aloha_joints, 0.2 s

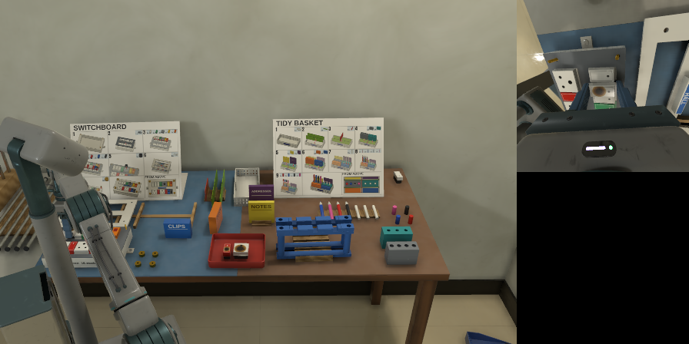R joints -99 49 -5 55 10 85 -58, -37 617 62, -9 -17 -98, 46 87 -19, 48. Torso joints 318. Base. Camera -20 -776 1064, 37 76 -54, 89 -46 -2
[-1.730, 0.855, -0.090, 0.963, 0.170, 1.490, -1.019, 0.44, 0.318, 0.000, 0.000, 0.000]

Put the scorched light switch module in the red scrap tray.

[-1.755, 0.818, -0.109, 1.050, 0.152, 1.389, -1.017, 0.57, 0.318, 0.000, 0.000, 0.000]
